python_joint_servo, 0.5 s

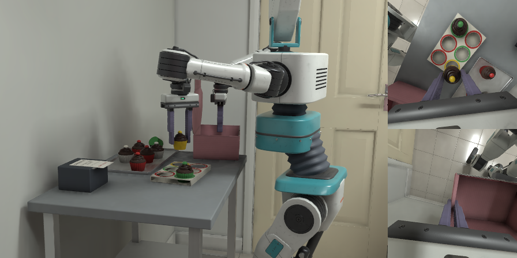R joints 118 50 -124 113 -79 72 -145, 423 -241 79, 1 0 -100, -36 93 0, 9. L joints 105 54 -100 122 -82 86 -148, 376 209 110, 0 0 -100, 59 81 0, 52. Torso joints 332. Base. Camera -401 1574 418, 46 -87 -17, -88 -47 1
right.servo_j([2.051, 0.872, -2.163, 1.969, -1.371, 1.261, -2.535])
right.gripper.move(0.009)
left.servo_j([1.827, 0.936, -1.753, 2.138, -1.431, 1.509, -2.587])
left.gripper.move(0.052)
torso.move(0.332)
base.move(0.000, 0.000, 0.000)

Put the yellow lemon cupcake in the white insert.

right.servo_j([2.052, 0.872, -2.163, 1.970, -1.372, 1.261, -2.534])
right.gripper.move(0.006)
left.servo_j([1.711, 0.925, -1.810, 2.139, -1.569, 1.416, -2.566])
